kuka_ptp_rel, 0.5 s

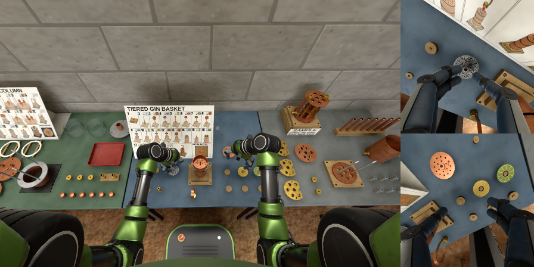R joints 3 -8 114 35 -88 120, 439 -174 124, -1 -1 -100, -46 -89 1, 73, tips 0 -46 145, 12 44 147, -12 44 147. L joints -4 -8 103 34 -75 117, 438 136 54, 0 2 -100, 43 -90 -2, 19, tips 0 18 146, 12 -18 147, -12 -18 147. Torso joints 741. Base. Head 0 58. Camera 101 0 912, 53 0 -85, 0 -100 0

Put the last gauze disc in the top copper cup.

R: PTP_REL {A1 15.50, A2 1.64, A3 -10.93, A4 2.66, A5 -1.13, A6 -16.39}
R: GRIP(72.9)
L: GRIP(19.1)
